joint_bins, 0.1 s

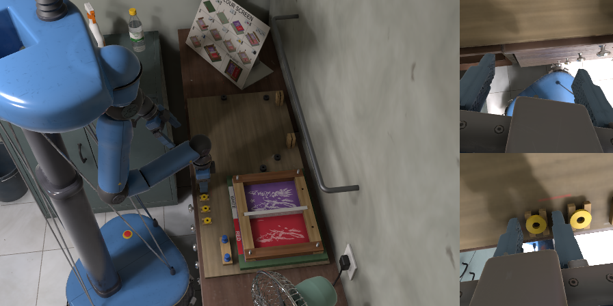R joints 5 -21 121 0 -100 24, 305 -238 33, 0 0 -100, -50 -87 0, 37. L joints -45 -22 128 0 -71 0, 320 -24 107, 40 -40 -82, -71 -70 -1, 94. Torso joints 827. Base. Camera -273 -1168 1547, 38 51 -77, 80 -60 0

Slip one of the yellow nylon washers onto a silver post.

128 128 128 128 128 128 53 128 128 128 128 128 128 255 128 128 128 128
